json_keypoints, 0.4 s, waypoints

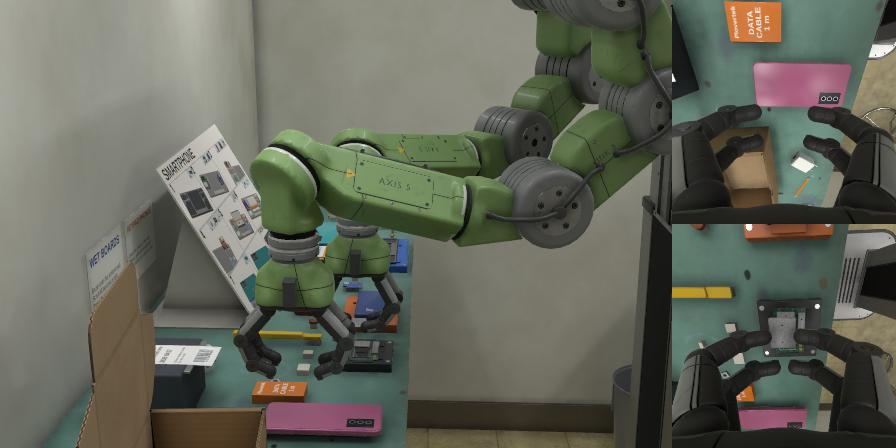R 375 52 49, 0 -1 -100, -100 1 0, 21, tips 18 -19 131, 18 18 131, -18 12 128, -18 -12 128. L 433 284 87, 0 0 -100, -100 1 0, 45, tips 18 31 131, 18 -30 131, -18 -30 131, -18 30 131. Base. Camera 286 1303 564, 9 -96 -27, -100 -9 -2
{"right": {"points": [374.3, 53.7, 169.4, 395.1, 52.3, 49.5, 354.0, 52.7, 49.4], "thumb": [18.4, -19.5, 130.8], "index": [18.4, 17.5, 130.6], "middle": [-18.4, 11.8, 128.2], "ring": [-18.4, -11.8, 128.2]}, "left": {"points": [433.0, 284.3, 207.0, 400.9, 284.8, 86.9, 466.1, 284.0, 87.2], "thumb": [18.2, 30.9, 130.6], "index": [18.4, -30.3, 130.6], "middle": [-18.4, -30.5, 130.8], "ring": [-18.4, 30.1, 130.6]}, "base": [0.0, 0.0, 0.000]}

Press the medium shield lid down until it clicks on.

{"right": {"points": [370.1, 80.7, 145.4, 383.4, 80.4, 25.4, 357.2, 80.7, 25.4], "thumb": [18.4, -16.1, 129.3], "index": [18.4, 12.5, 128.5], "middle": [-18.4, 11.6, 128.1], "ring": [-18.4, -11.6, 128.1]}, "left": {"points": [432.7, 298.0, 209.1, 400.5, 298.7, 89.0, 465.6, 298.3, 89.2], "thumb": [18.1, 30.9, 130.5], "index": [18.4, -29.6, 130.9], "middle": [-18.4, -30.9, 130.6], "ring": [-18.4, 30.2, 130.6]}, "base": [0.0, -0.1, 0.000]}
